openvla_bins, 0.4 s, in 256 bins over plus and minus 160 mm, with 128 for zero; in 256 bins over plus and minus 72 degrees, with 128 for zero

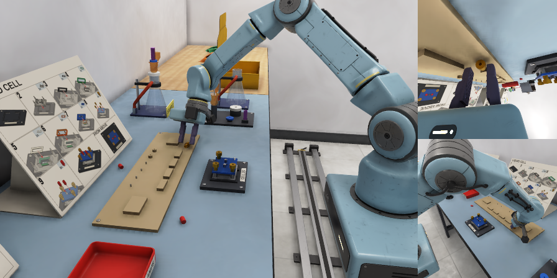R -55 4 1059, -19 98 -8, 93 15 -34, 25. Base. Camera 459, 1 -92 -40

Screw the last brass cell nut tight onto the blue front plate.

127 133 131 128 128 128 88 128 128 128
